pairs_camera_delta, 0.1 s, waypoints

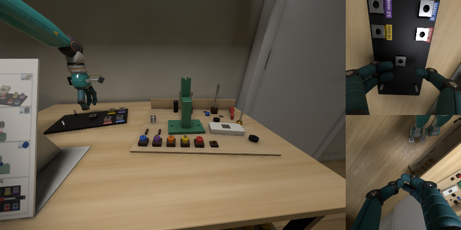R 353 -30 -99, 0 90 44, -80 -27 53, 0, tips 0 -7 145, 12 3 146, -12 3 146. L -370 -34 516, 0 90 43, 30 41 -86, 39, tips 0 29 129, 12 -27 130, -12 -27 130. Base. Head 37 26. Camera 265, 0 -90 -44

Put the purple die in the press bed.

R: position x=+0 y=+0 z=+0 rotation rx=-0.2 ry=+0.3 rz=-0.2 grip=+1 thumb thumb_x=+0 thumb_y=+1 thumb_z=+0 index index_x=+0 index_y=-1 index_z=-1 middle middle_x=+0 middle_y=-1 middle_z=-1 | L: position x=-6 y=+12 z=+6 rotation rx=-0.1 ry=+0.5 rz=+0.5 grip=+1 thumb thumb_x=+0 thumb_y=+1 thumb_z=+1 index index_x=+0 index_y=-3 index_z=+0 middle middle_x=+0 middle_y=-3 middle_z=+0 | base forward=+0 left=+0 turn_left=+0.0 | head pan=-0.4 tilt=-0.3
